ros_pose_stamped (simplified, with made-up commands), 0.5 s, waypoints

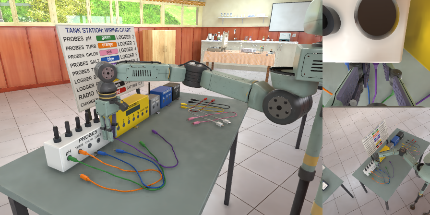R 804 166 51, 0 0 -100, 0 -100 0, 25. Base. Camera 275 750 436, 44 -83 -34, -89 -47 0
pose: {position: {x: 0.8044, y: 0.1663, z: 0.0513}, orientation: {x: 1.000, y: 0.001, z: 0.002, w: 0.001}}
gripper: {position: 0.0248}
base: {forward: 0.0000, left: 0.0000, turn_left: 0.000}

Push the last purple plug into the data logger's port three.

pose: {position: {x: 0.7784, y: 0.1486, z: 0.0827}, orientation: {x: 1.000, y: 0.001, z: 0.002, w: 0.001}}
base: {forward: -0.0003, left: 0.0000, turn_left: 0.000}
